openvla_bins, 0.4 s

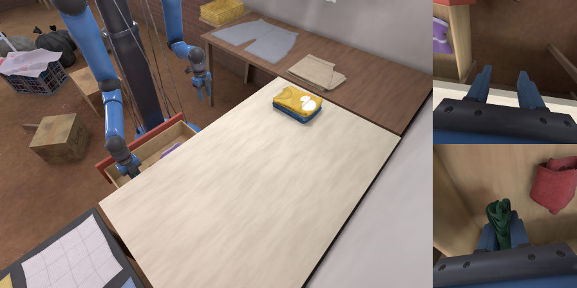R -384 166 1051, 17 73 66, 72 -55 42, 21. L -61 -260 1171, 14 71 69, 72 -55 42, 46. Base. Camera 1566, -2 -62 -78

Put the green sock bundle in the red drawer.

129 132 131 126 129 127 51 128 128 128 128 128 128 125 128 128 128
